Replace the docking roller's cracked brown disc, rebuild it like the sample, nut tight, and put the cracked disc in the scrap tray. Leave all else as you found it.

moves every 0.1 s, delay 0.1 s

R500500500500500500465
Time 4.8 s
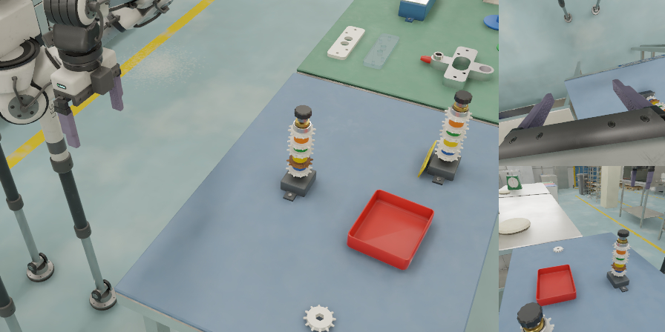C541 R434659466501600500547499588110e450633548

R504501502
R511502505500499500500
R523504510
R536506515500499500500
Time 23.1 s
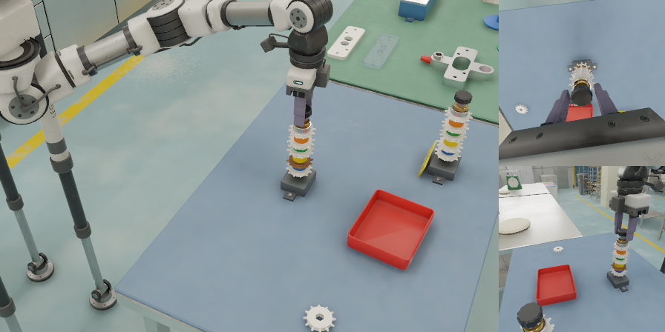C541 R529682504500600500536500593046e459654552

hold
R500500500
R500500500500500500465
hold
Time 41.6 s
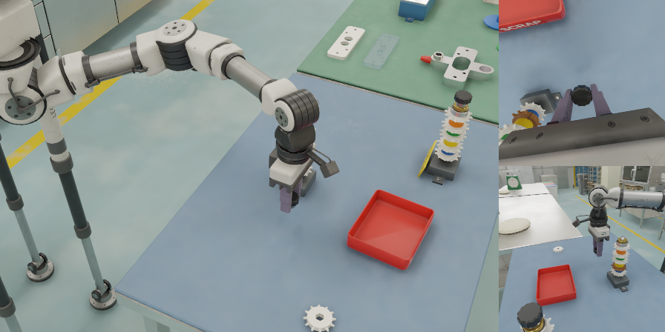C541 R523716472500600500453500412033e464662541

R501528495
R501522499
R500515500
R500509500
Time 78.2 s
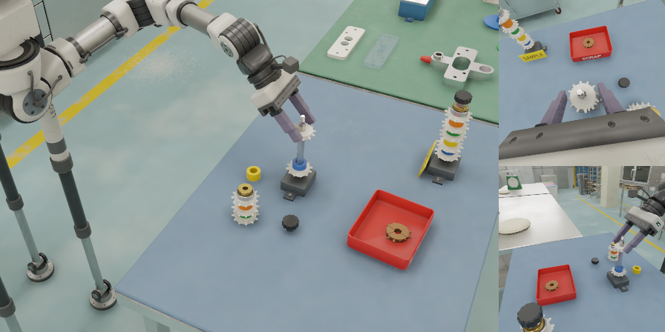C541 R531693503558575470454500411058e438661587

R500538500
R499534500
R499527500
R500518500
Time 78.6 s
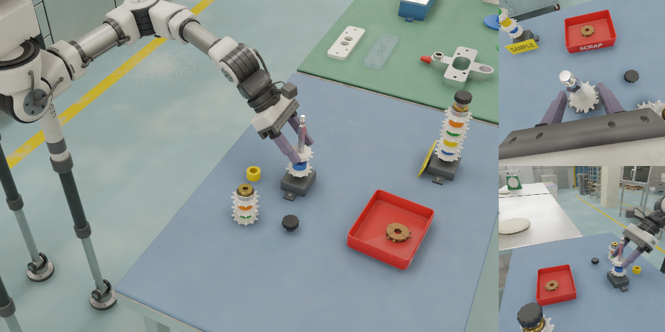C541 R531707503558575470454500411058e439668589

R500511500
hold
hold
hold
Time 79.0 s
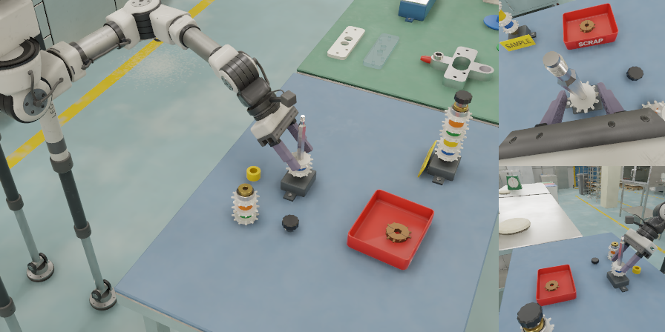C541 R531711503559575470454500411058e439671589

R500502500500500501520
hold
hold
hold
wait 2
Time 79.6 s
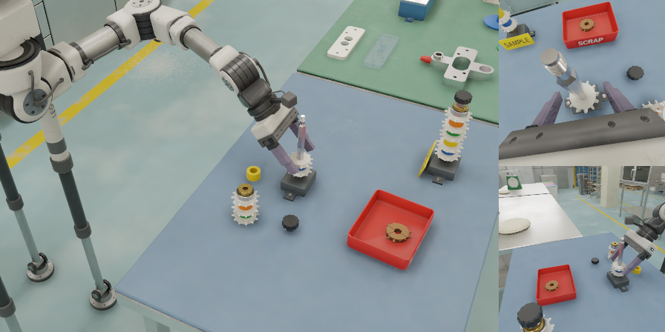C541 R531711503558576470454499411078e439671589

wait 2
R494496503
R488491507
R477485512
R469483515500500500476
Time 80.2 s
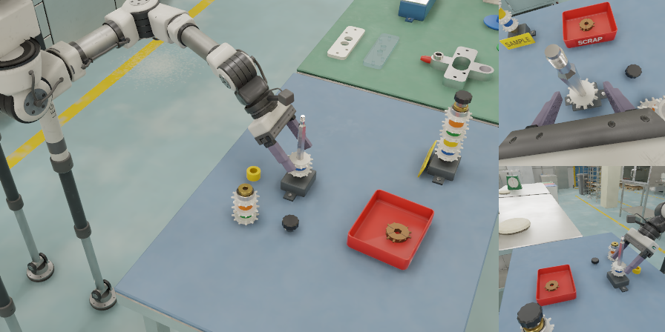C541 R529709504558576470454500411078e437670591

R463492514
R462506511
R462520508
R463527506
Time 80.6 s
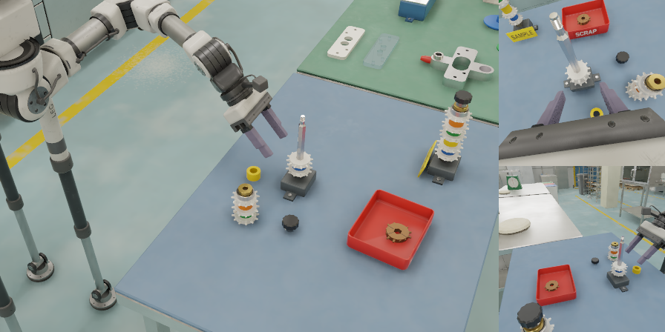C541 R515707509558575470455500411058e426668599

R471524504
R481516502
R491508501
hold
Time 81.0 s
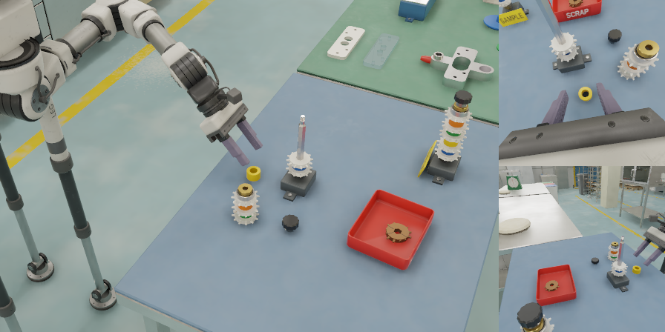C541 R503715511558575470455500411054e418673604

hold
hold
R502505499
R504511498
R506520496
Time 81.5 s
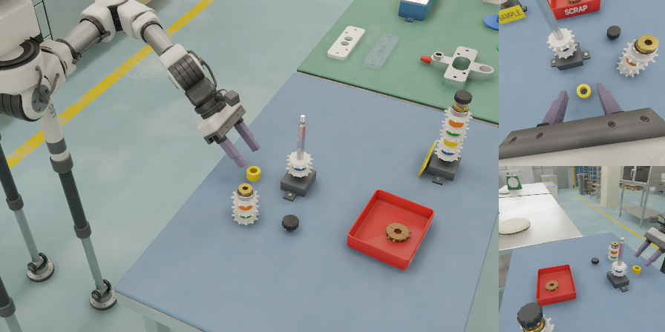C541 R502717511558576470454500411054e418674604

R508525496
R507522496
R504515497
R502508499
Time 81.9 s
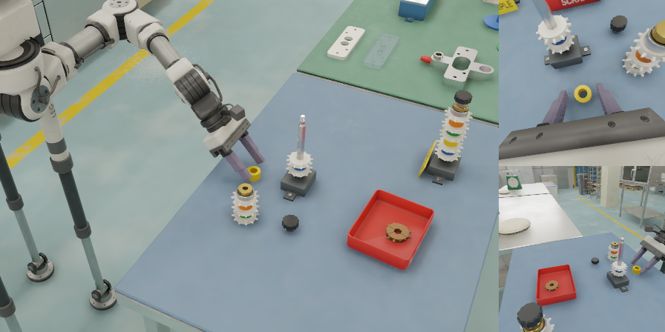C541 R505725510558576470454499411054e421679603

hold
hold
R500500500501500500460
R500500500501500500460
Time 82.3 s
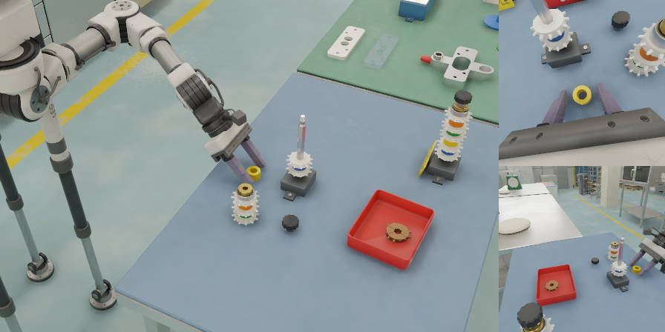C541 R506727509558576470454500411054e422680602

R500500500500500500460
R500500500500500500460
R500500500500500500468
hold
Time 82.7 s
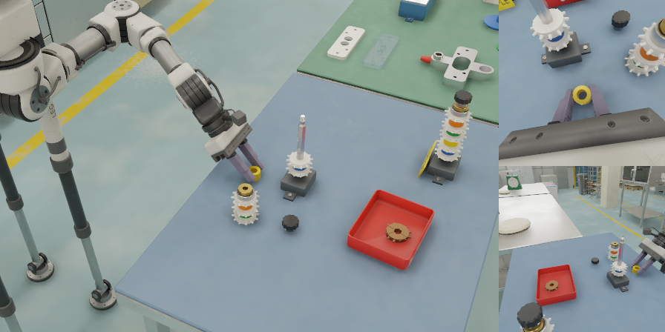C541 R506727509558576470454500411031e422680602

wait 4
R500493500
R500486500
R503477500
R506472499e503480497
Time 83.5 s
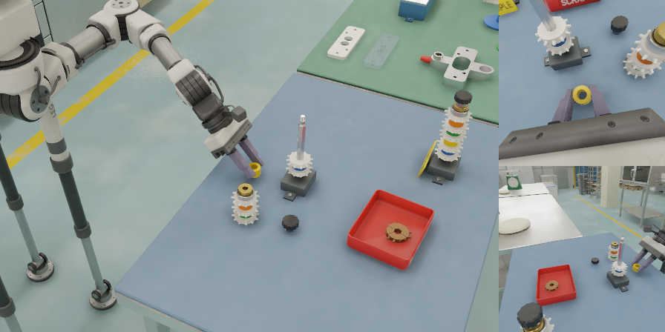C541 R506724509558576470454500411031e422678602

R511464498
R514458498
R517453498
R519451498
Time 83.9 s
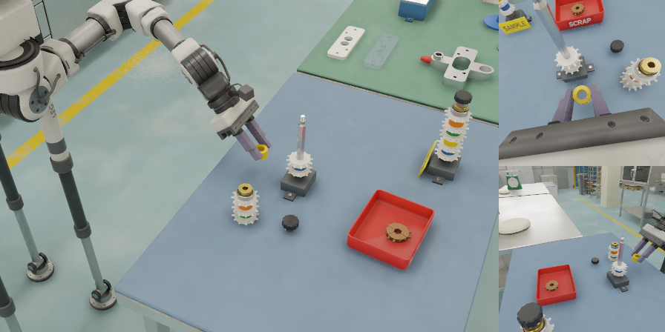C541 R511709509558576470454500411031e424670600

R519451497
R519452498
R518453498
R517456498
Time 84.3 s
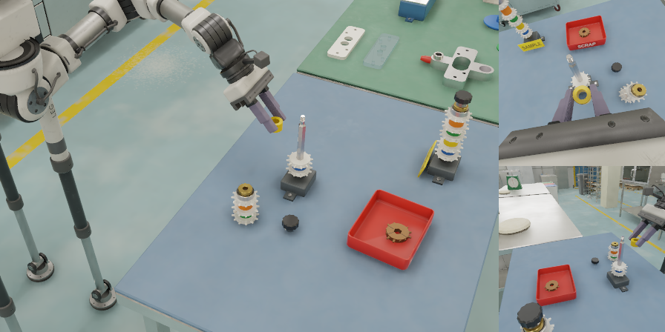C541 R518689508558576470454500411031e428661596

R512467498
R508479499
R504490500
hold
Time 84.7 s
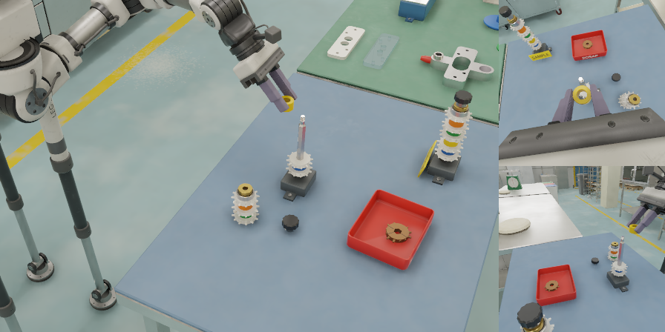C541 R523676507558576470454500411031e431655591

hold
hold
R505501497
R511501494
R518501491
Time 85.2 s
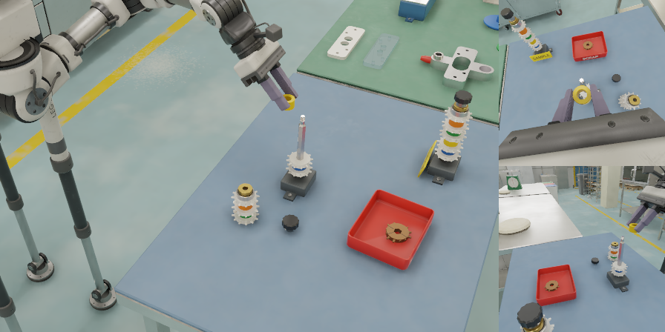C541 R523676507558576470455500411031e432654591

R521501490
R516505492
R508509495
R502513499
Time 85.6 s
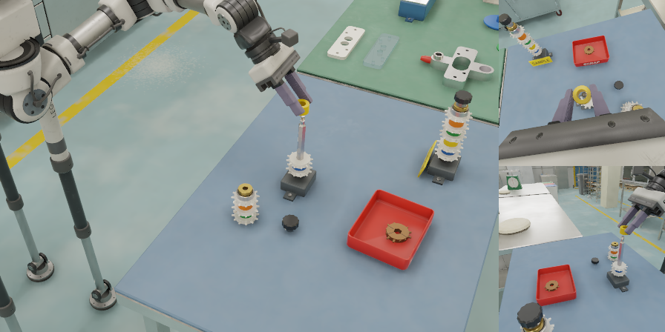C541 R531677503558576470454500411031e438654586

R500516499
R500519500
R500520500
R500524500
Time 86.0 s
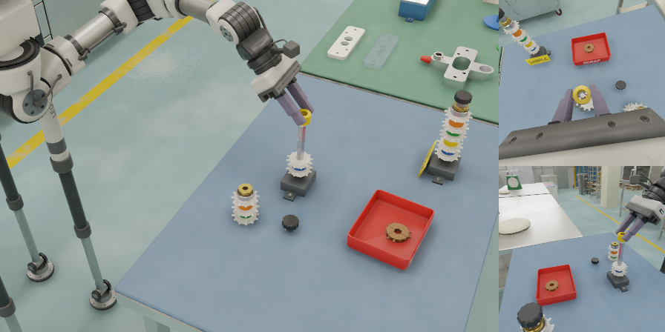C541 R531683503558576470454500411031e438657586

R500528500
R500534500
R499538501
R499536501
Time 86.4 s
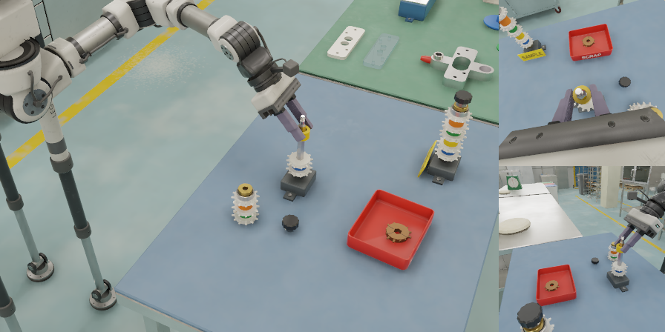C541 R531694503558576470454500411031e438662588

R500530500
R500520500
R500512500
hold
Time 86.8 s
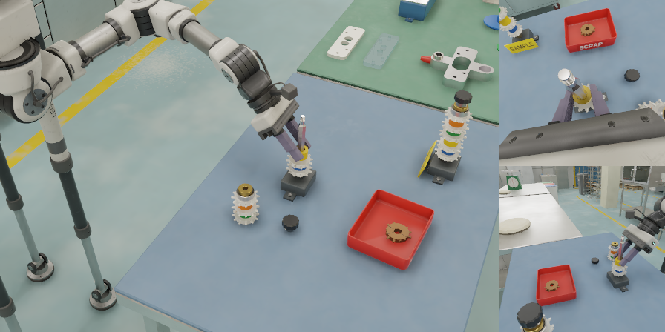C541 R531707503558576470454500411031e439668589

R500502500
hold
hold
hold
R501501500500500500523
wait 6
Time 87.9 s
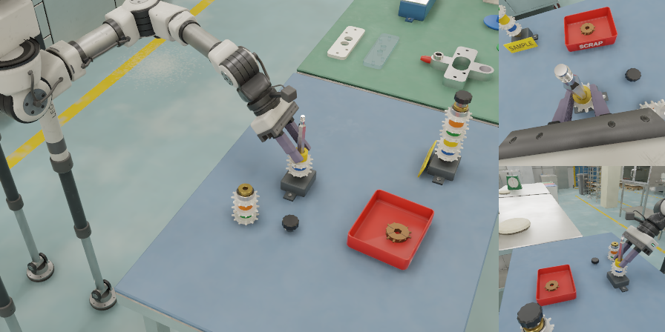C541 R531708503559575470454500411031e439669589

hold
hold
hold
R494496503
R486490507
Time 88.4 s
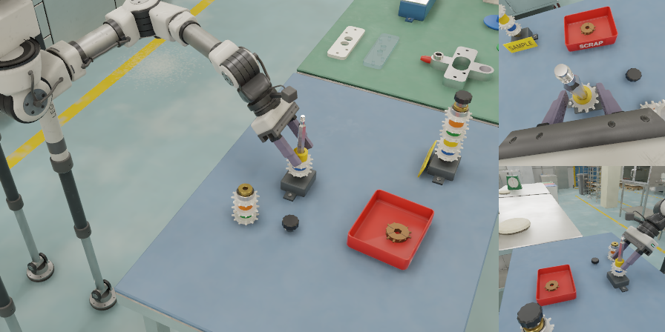C541 R531708503559575470454500411054e439669589

R475483511
R466481512500500500524
R458488505
R455497494
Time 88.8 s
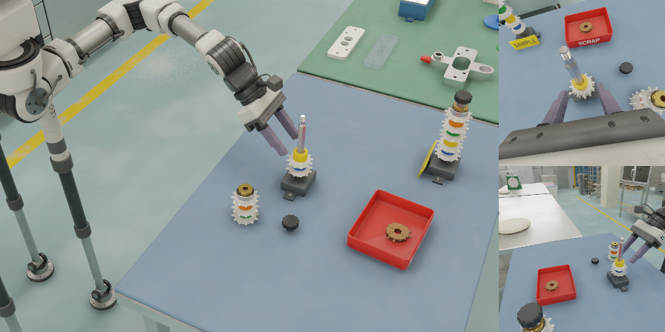C541 R522702507559575470454500411054e432666594

R453507484
R452513479
R455519475
R461523472
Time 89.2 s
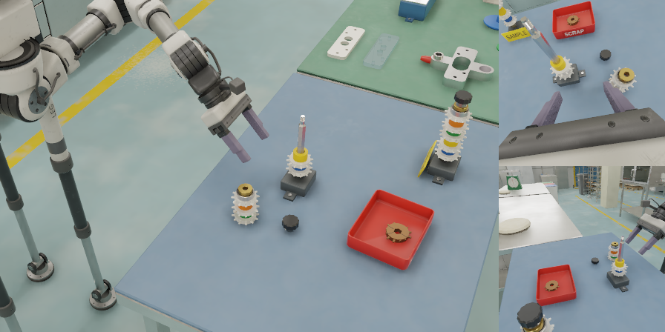C541 R503704502559575470455500411078e425664598

R472529467
R482531465e529507481
R489526472
R494517481
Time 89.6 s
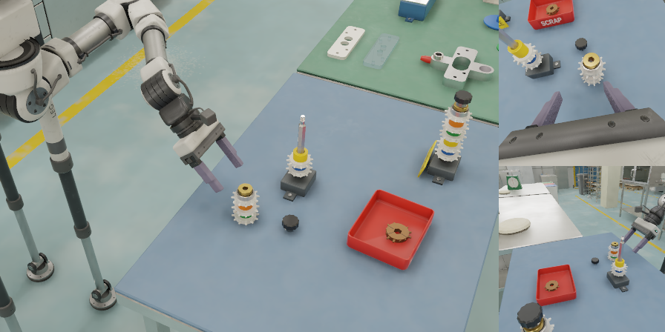C541 R491715489559575470455500411078e433666594

R497509491
hold
hold
hold
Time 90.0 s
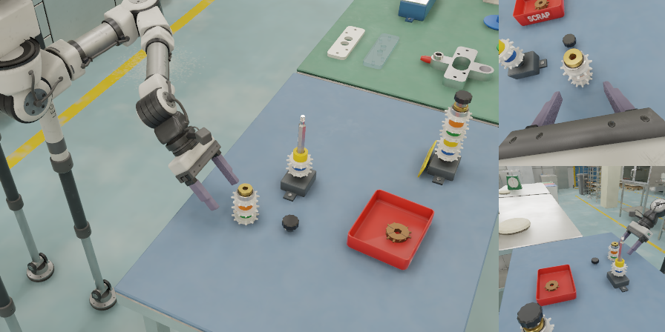C541 R489719484559575470455500411078e438668590

R503502499
R507505496
R514510493
R519513490
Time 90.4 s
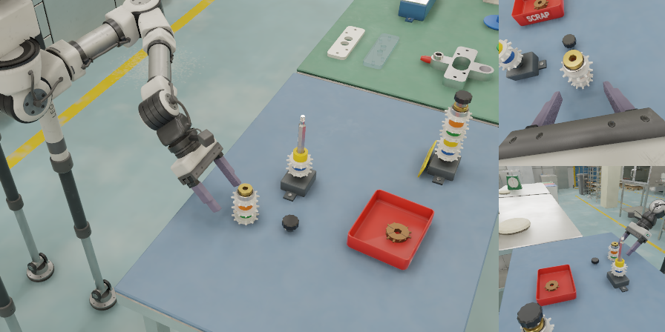C541 R491721483559575470454500411078e438669589

R521515489
R520515489500500501500
R516511492
R510507495500500500500
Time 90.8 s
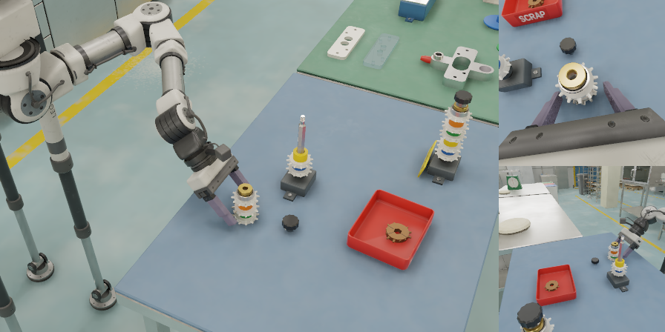C541 R500727479558576470454500411078e444673584

R505503498
R502501499
R501500500
R500500500500500500460
